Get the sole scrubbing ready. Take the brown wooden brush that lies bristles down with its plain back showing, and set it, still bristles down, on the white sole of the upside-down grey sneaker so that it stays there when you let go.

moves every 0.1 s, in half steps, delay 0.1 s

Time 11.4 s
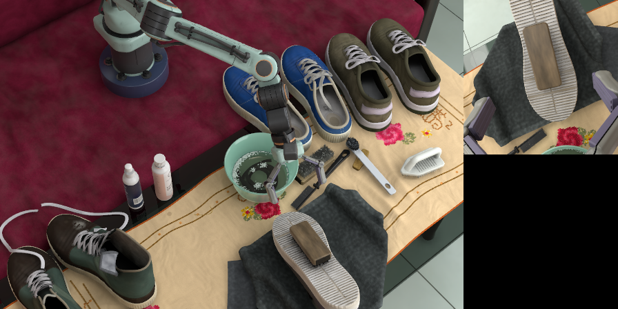C556 R534797430527578444409501458092e469745493

done
